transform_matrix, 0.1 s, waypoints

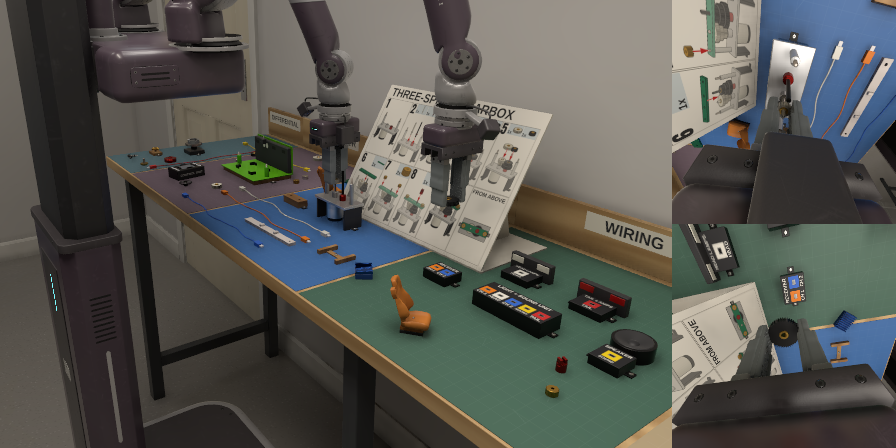R 348 -479 141, 0 0 -100, -100 0 0, 34. L 342 -161 97, 1 -1 -100, -100 0 -1, 16. Base. Camera -378 -1159 464, 55 76 -36, 81 -58 1
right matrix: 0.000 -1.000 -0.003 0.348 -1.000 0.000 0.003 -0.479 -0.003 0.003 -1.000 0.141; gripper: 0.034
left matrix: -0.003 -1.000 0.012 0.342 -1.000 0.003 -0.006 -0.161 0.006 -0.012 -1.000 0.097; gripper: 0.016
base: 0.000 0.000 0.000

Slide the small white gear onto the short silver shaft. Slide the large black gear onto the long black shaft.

right matrix: 0.001 -1.000 -0.009 0.348 -1.000 -0.001 0.007 -0.479 -0.007 0.009 -1.000 0.141; gripper: 0.029
left matrix: -0.005 -1.000 0.007 0.342 -1.000 0.005 -0.002 -0.161 0.002 -0.007 -1.000 0.091; gripper: 0.011
